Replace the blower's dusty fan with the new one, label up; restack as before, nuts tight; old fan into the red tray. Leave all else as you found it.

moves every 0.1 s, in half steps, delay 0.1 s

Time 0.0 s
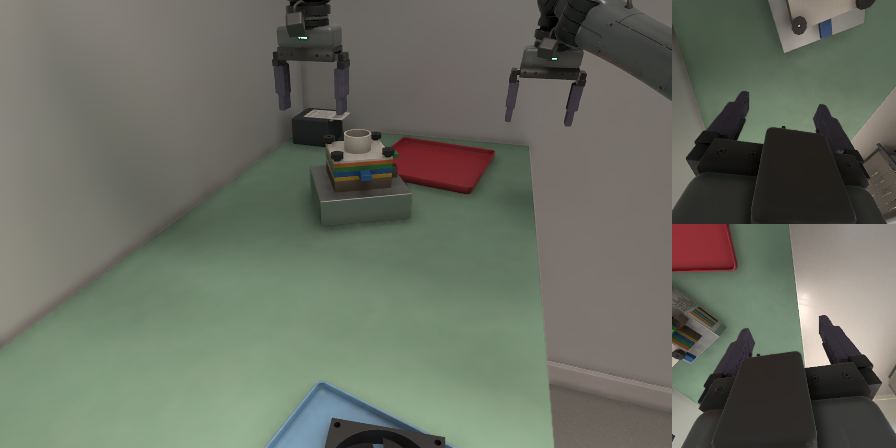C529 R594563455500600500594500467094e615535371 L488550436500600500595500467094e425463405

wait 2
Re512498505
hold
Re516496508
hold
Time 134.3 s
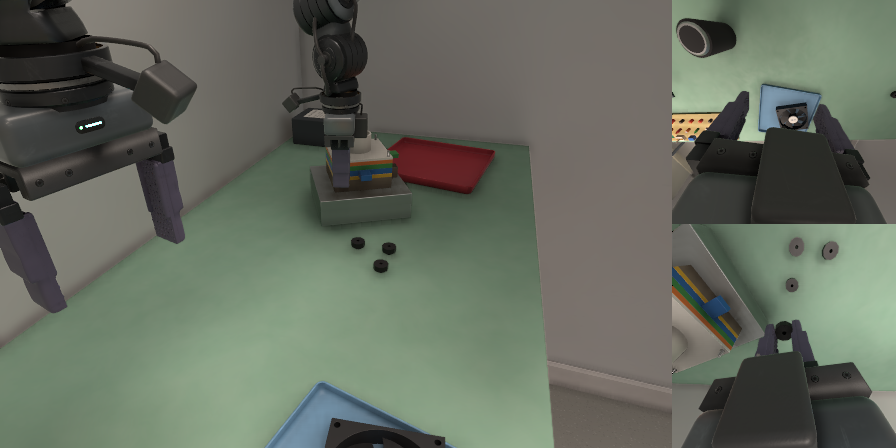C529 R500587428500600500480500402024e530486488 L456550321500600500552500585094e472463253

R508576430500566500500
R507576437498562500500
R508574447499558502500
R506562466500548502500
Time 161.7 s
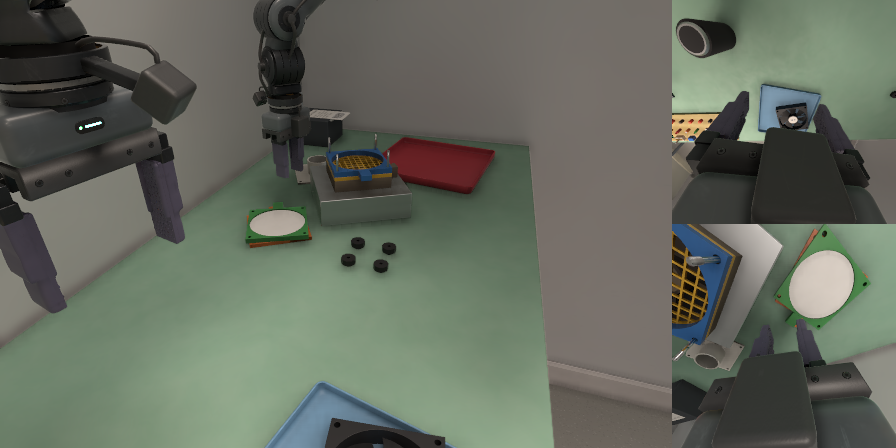C529 R477585461499600500468500405035e526470489 L456550320500600500552500585094e472463253

R551440490500400500500e528448532
R555444489500400498500e534458531
R559450488500402498500e536462528 Le498498500
R566460484500402500500e537470526
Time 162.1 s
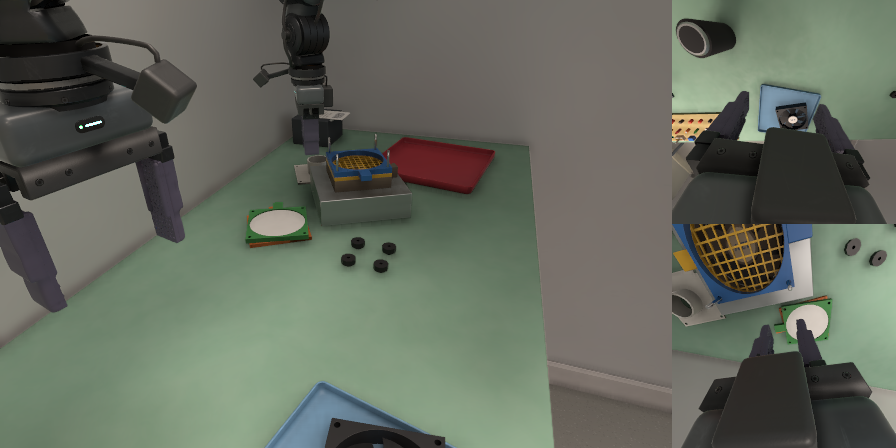C529 R487574459500600500534500406035e534460497 L456550321500600500552500585094e472462253

R572470485500400500500e542480529
R572484485500400500500e541496527
R572504485500402500500e539510524
R566524484500406498500e528522516
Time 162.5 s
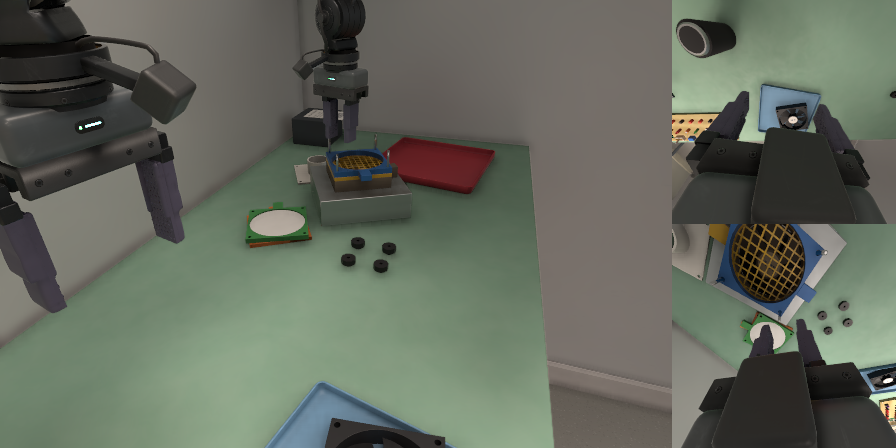C529 R506572456499600500593500464035e543459503 L456551321500600500552500585094e473464253

R553538489500412500500e525538510
R531542493500430500500
R516538498500450500500
R502524500500466500500
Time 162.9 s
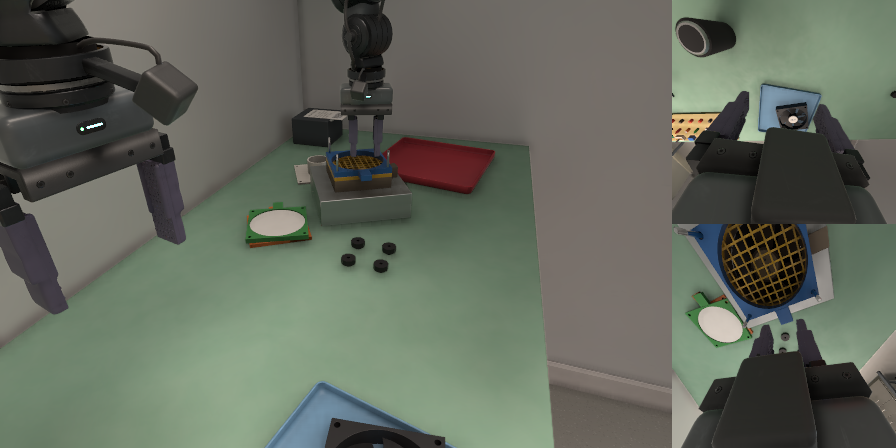C529 R512579454499600499600501509035e545465504 L456550320500600500552500585094e473463253

R500514500500480500500
R500506500500492500500
R500502500
hold
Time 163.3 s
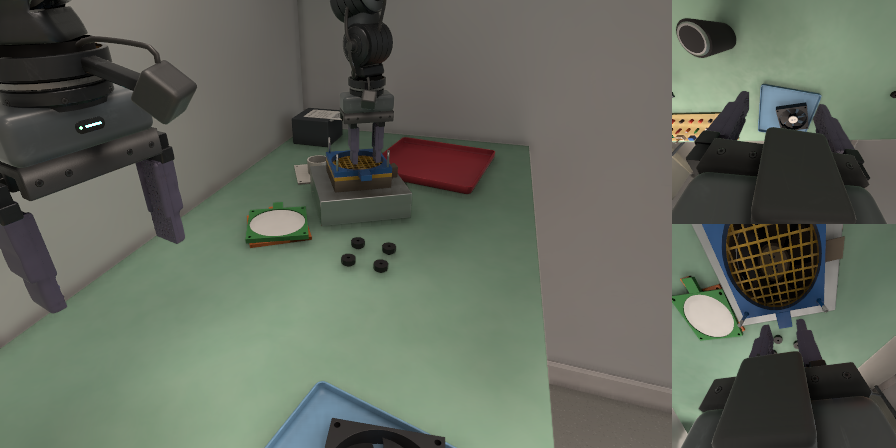C529 R512581454500600500598500517035e544466503 L456550321500600500552500585094e472463253

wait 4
R500514500
R500526500
R502532500
R500532500
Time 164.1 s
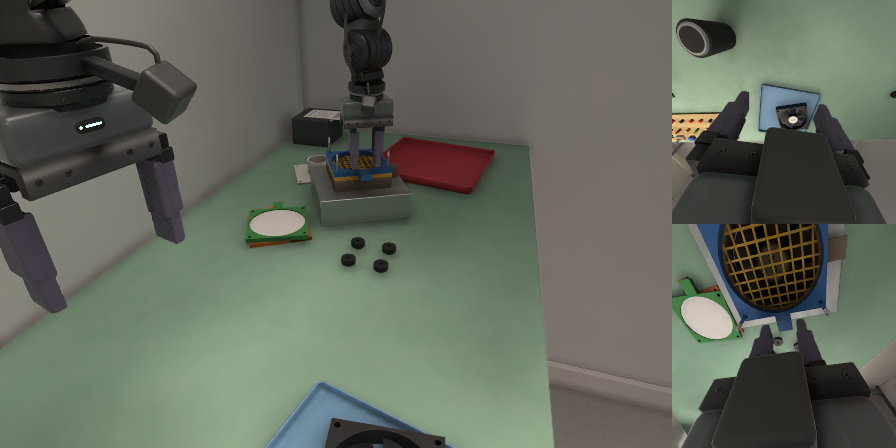C529 R512585454500600500598500517035e544469502 L456550320500600500552500585094e472463253

R500526500
R500516500
R500508502
hold
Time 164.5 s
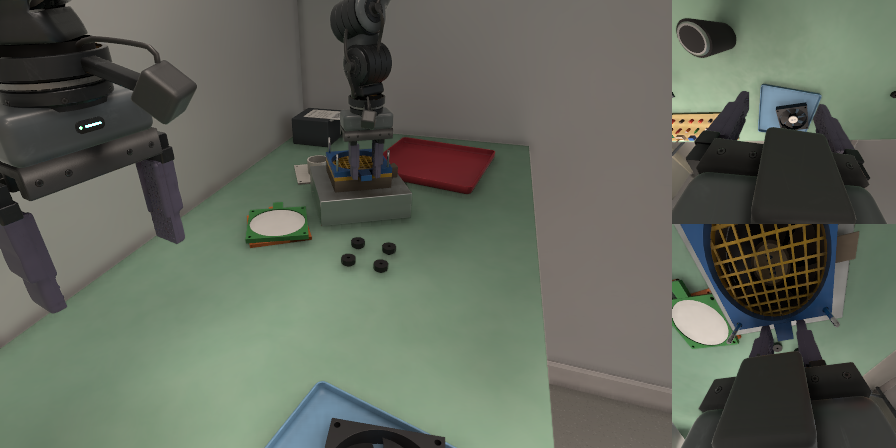C529 R512590454500600500598500517035e543472502 L456550320500600500552500585094e472463253

R500500500
hold
R500500500500500500465
hold
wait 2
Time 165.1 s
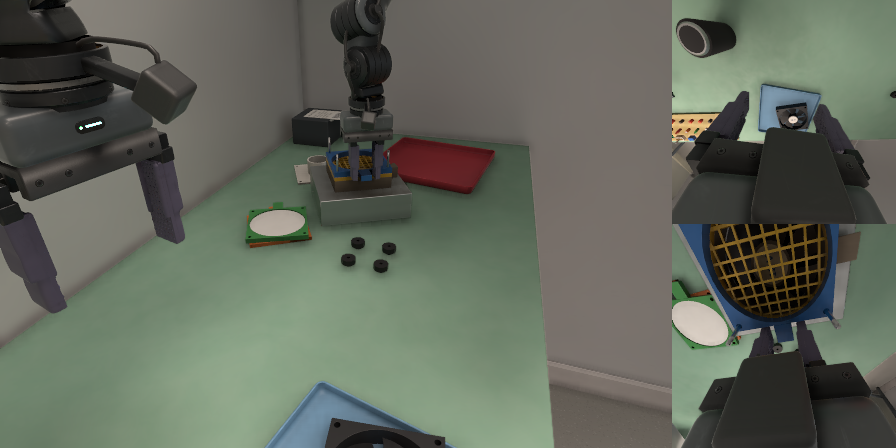C529 R512590454500600500598500517024e543472502 L456550320500600500552500585094e472463253

hold
hold
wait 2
R500486500
R500472500
